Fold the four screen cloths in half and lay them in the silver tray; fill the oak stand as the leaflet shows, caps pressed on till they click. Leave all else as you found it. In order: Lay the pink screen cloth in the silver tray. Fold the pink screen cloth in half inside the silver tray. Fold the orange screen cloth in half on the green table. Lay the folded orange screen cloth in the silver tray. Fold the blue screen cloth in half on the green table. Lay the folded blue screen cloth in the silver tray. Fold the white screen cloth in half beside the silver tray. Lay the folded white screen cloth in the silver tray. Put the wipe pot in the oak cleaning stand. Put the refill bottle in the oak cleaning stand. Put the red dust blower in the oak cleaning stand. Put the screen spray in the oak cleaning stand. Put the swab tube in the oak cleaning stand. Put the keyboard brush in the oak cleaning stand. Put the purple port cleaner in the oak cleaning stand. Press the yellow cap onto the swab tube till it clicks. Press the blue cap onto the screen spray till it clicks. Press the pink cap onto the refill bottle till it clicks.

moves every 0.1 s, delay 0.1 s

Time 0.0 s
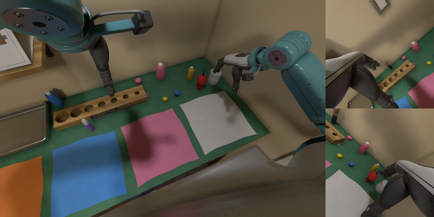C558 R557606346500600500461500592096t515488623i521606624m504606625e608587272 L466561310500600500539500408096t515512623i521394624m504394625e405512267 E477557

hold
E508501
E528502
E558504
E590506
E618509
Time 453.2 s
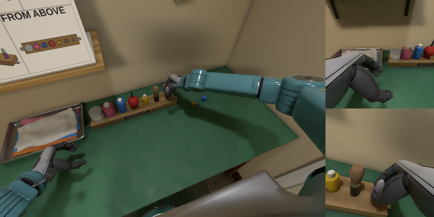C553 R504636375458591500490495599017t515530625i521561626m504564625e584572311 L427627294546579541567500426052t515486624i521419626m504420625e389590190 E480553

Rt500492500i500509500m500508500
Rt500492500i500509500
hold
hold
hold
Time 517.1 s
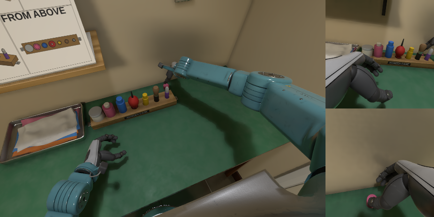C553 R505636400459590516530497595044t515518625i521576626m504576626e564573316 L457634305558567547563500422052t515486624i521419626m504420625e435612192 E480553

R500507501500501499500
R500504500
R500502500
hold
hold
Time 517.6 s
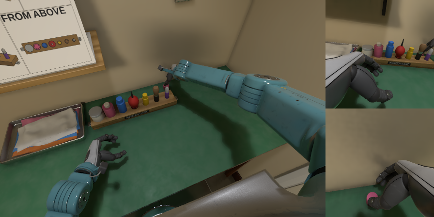C553 R505639400460590516531497595044t515518625i521576626m504576626e562575315 L457634305558567547563500422052t515486624i521419626m504420625e435612192 E480553

R499502500
R499504500
R499507499
R499508499
R499508499
R499508499
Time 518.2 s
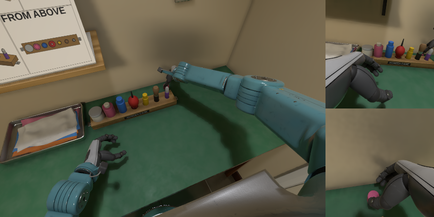C553 R505641400460590516531497595044t515518625i521576626m504576626e561576315 L457634305558567547563500422052t515486624i521419626m504420625e435612192 E480553

R499507499
R499507499
R499507499
R499507499
R499506500
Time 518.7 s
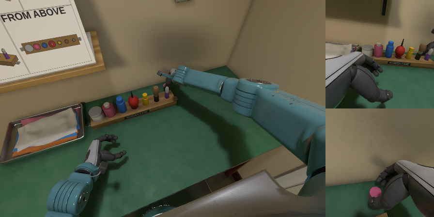C553 R504645399460590516531497595044t515518625i521576626m504576626e558577314 L457634305558567547563500422052t515486624i521419626m504420625e435612192 E480553

R499505500
R500504500
hold
R500501500
Rt500504500i500497500m500497500
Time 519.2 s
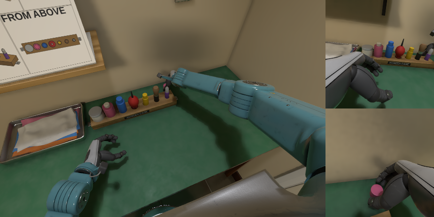C553 R504648399460590516531497595044t515518625i521576626m504576626e556578313 L457634305558567547563500422052t515486624i521419626m504420625e435612192 E480553

Rt500506500i500494500m500494500
hold
Rt500505500i500494500m500494500
Rt500505500i500494500m500494500
Rt500505500i500494500m500494500
Rt500500499i500494500m500497500
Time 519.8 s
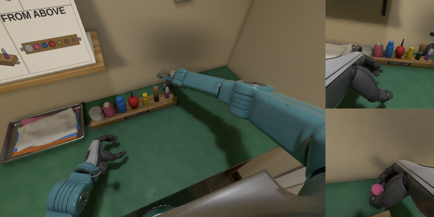C553 R504648399460590516531497595028t515525625i521567626m504568626e556578313 L457634305558567547563500422052t515486624i521419626m504420625e435612192 E480553

Rt501506499i500496499m500498499
Rt501513497i500494498m501497498
Rt502519495i499492497m501496498
Ri499491497m500495498
Ri499489497m500493498
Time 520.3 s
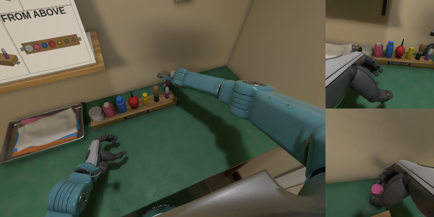C553 R504648399460590516531497595024t515526624i521565626m504566625e556578313 L457634305558567547563500422052t515486624i521419626m504420625e435612192 E480553

hold
hold
hold
hold
R500496500e504496503
R500491500e507494504
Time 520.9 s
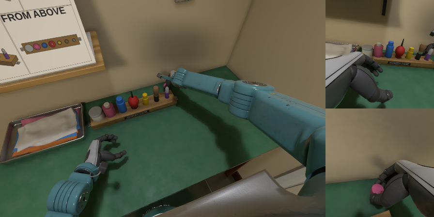C553 R504648399460590516531497595024t515527624i521565626m504566626e556578313 L457634305558567547563500422052t515486624i521419626m504420625e435612192 E480553

R500487501
R501485501
R501483501
R501482501
R501481500500499500500
